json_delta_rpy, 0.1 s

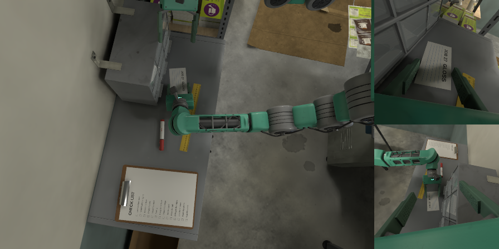R 570 87 1397, -4 72 -69, 91 32 28, 104. L 562 146 1114, 20 -82 -54, -97 -24 0, 76. Base. Camera 470 515 2102, 3 -20 -98, -99 -16 1

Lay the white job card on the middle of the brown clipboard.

{"left": {"position": {"x": -1.7, "y": 7.9, "z": 5.5}, "grip": 0.72}}
